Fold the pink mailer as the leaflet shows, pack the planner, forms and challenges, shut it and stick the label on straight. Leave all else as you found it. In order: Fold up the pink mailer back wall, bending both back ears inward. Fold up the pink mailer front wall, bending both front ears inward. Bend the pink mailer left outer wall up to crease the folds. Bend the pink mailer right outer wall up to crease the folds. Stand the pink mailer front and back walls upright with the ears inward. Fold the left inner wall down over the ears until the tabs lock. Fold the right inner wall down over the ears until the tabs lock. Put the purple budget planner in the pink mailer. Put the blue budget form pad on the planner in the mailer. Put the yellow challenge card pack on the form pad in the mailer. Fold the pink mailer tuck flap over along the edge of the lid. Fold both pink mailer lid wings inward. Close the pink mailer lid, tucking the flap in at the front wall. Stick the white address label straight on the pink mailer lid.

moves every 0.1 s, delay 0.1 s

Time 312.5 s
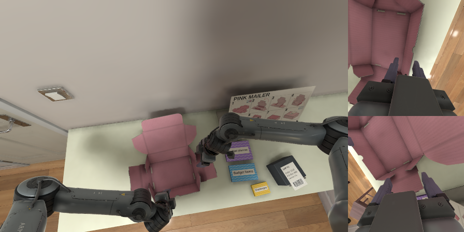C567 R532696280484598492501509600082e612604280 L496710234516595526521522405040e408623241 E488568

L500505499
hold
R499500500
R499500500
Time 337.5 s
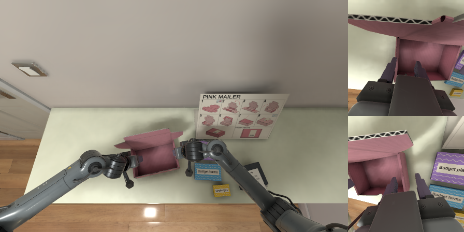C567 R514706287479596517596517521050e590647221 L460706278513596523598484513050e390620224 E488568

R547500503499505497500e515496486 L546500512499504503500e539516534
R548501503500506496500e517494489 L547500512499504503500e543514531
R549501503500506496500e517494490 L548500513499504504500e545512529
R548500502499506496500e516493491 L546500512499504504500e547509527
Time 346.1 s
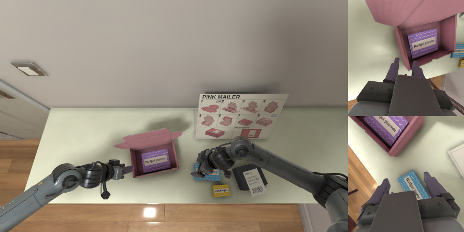C567 R535706269470595498532512594094e626623241 L443703265536591520591471469036e371601203 E488568

R534516486507475496500 L475493484507521498500
R523527490504485498500 L474494483507521498500
R512533495501495499500 L476494485507519499500
R504522498 L485496490504512499500
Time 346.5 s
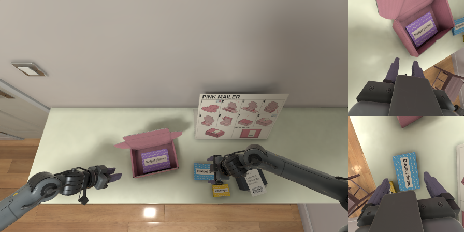C567 R548715263475597498503503600094e631620237 L432699259544588518576474440036e367592196 E488568

R501507500 L495499497
hold
hold
R501512499
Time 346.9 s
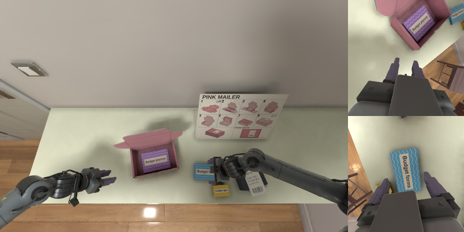C567 R549719263476597498503503600094e630620237 L430699257546587516571475434036e367591195 E488568

R503524499
R503524499
R501517500
R500509500
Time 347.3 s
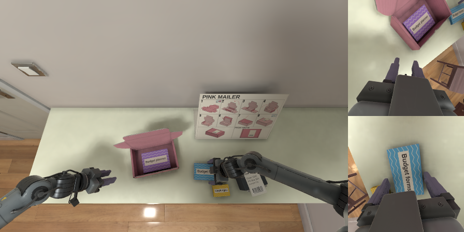C567 R550727263476597497503503600094e628624236 L430699257546587516571475434036e367591195 E488568

hold
hold
R500499500500500500480
hold
hold
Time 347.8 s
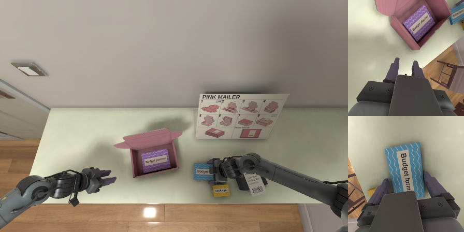C567 R550729263476597498503503600094e627624236 L430699257546587516571475434036e367591195 E488568

hold
hold
hold
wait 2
R500477500
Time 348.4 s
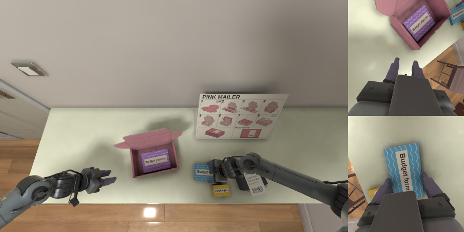C567 R550729263476597498503503600083e627624236 L430699257546587516571475434036e367591195 E488568

R499455501
R495453503
R485462504500498500500
R471474507500495500500
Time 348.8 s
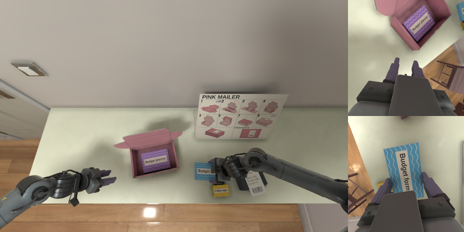C567 R548712263476597498503503600083e631619239 L430699257546587516571475434036e367591195 E488568

R460485510499492500500
R452493512499492500500
R449497513500492500500
R448499512500494500500
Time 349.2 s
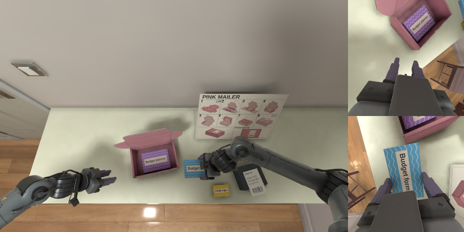C567 R532706267476597495493504600083e619627246 L430699257546587516571475434036e367591195 E488568

R447499511500496500500
R447499511500496500500e452508531
R448500511500496500500e452502531
R449499512501496500500
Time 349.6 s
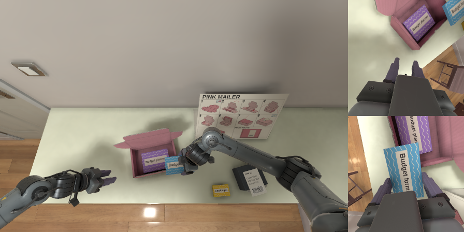C567 R506706273476597493484503599083e591635261 L430699257546587516571475434036e367591195 E488568

R449500510500496500500
R452504510500496500500
R459511509500497500500
R475527505
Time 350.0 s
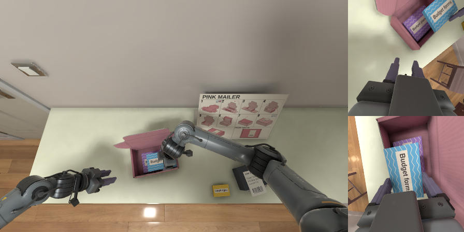C567 R484707278477597491478504597083e570636266 L430699257546587516571475434036e367591195 E488568

R491541502
R500540499501500501500
R502529499
R502515500
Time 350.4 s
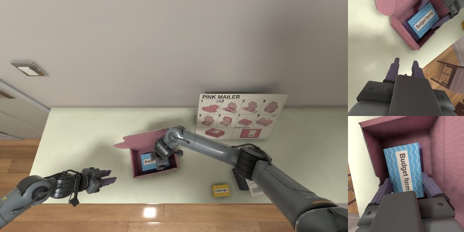C567 R480723278477597491477503597083e566637264 L430699257546587516571475434036e367591195 E488568

R501504501
hold
hold
R501501500500500500510
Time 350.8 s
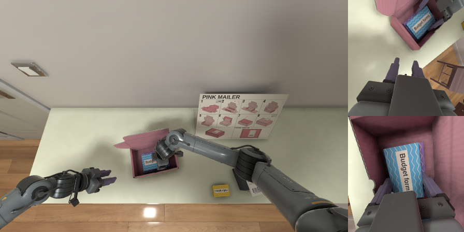C567 R480725279477597492477503597083e566637264 L430699257546587516571475434036e367591195 E488568

hold
hold
hold
R500496500
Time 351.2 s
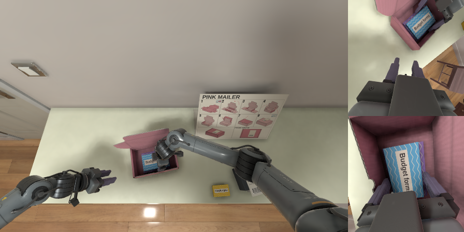C567 R480725279477597492477503597093e566637264 L430699257546587516571475434036e367591195 E488568

R503477500
R508458500500500500470
R515456498
R522466493500501500500
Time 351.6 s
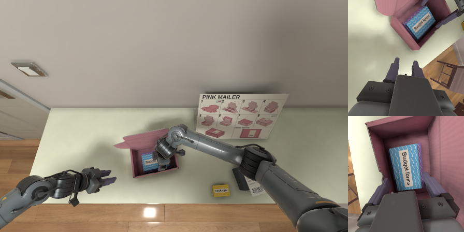C567 R484711278477597492477503597093e572636265 L430699257546587516571475434036e367591195 E488568

R534482485
R544494479499502500500
R548500476499503499500
R548501476
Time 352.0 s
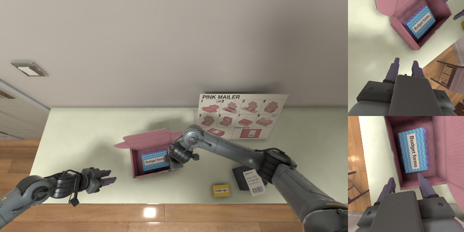C567 R501706270477597492481503598063e590637260 L430699257546587516571475434036e367591195 E488568

R548501476500502500500
R549501476500502500500
R548501476499502500500
R547501477499502500500
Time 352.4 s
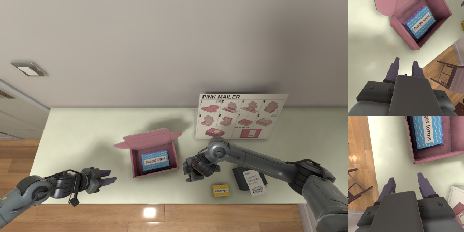C567 R523706260477597493484503599063e612631250 L430699257546587516571475434036e367591195 E488568

R548501477500503500500
R548501476
R548501476500502500500
R547501477500502501500
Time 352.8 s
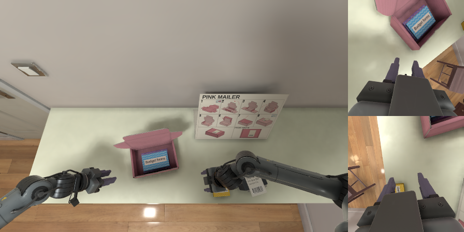C567 R544707249477597494487503599063e633616240 L430699257546587516571475434036e367591195 E488568

R544505479500502501500
R537512482500502500500
R525525488500502500500
R514534493
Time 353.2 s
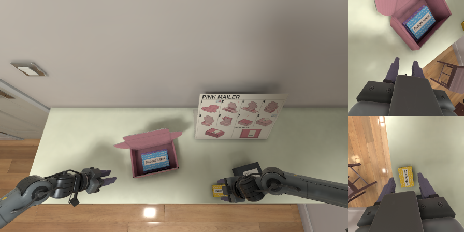C567 R560713241476597494490503599063e642604234 L430699257546587516571475434036e367591195 E488568

R505524496
R501508499
hold
hold
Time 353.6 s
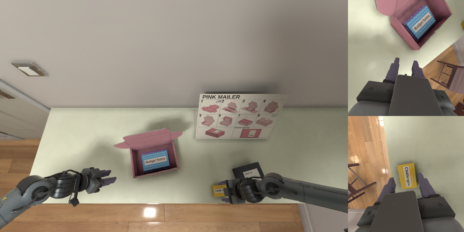C567 R562719240476597494490503599063e641607232 L430699257546587516571475434036e367591195 E488568

R500512500
R501523500
R500523499
R500517499
